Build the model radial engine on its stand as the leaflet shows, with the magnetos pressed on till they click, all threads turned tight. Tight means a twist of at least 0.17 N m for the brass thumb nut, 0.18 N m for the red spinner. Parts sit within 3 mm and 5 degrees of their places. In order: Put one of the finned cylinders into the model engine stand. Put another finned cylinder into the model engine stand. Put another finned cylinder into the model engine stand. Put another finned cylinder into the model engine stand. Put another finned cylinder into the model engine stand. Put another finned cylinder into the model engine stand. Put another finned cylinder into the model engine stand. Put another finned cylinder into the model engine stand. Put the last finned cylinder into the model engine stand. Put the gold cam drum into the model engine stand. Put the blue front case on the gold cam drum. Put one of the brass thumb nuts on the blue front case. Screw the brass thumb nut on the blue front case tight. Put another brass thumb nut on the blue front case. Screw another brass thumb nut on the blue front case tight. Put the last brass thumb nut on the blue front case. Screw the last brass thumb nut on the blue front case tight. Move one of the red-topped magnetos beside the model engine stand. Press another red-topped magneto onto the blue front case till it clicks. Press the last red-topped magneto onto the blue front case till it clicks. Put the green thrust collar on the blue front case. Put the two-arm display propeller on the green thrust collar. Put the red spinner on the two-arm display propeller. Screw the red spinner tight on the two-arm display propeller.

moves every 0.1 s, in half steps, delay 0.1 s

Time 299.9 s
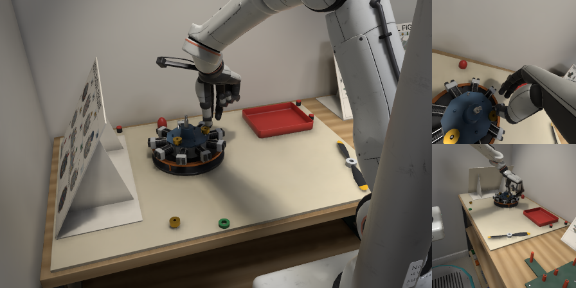C531 R496627501500600499521501598029t523545675i533595678m509596678r486557594l470556584e544513391

R476500465t499495501
R463500480t502495501
R462500502t504497501
R467500520t505499501
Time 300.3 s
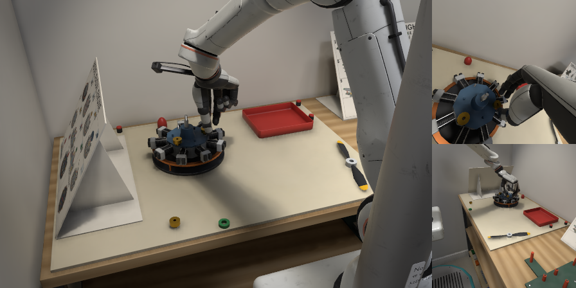C531 R492627494501600500520500598037t516537676i533595678m509596678r486557594l470556584e544512388

R486498535t504501501
R504498542t504504500
R526498535t503507499
R545498520t500508499
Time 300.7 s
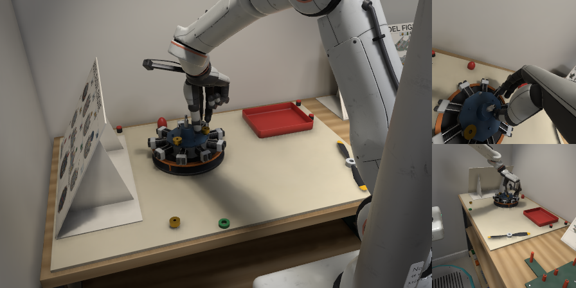C531 R487628500501600499520501598043t523531678i533595678m509596678r486557594l470556584e540516393

R548498494t496507499
R545498472t490504499
R524498457t491498500
R500500452t492492501
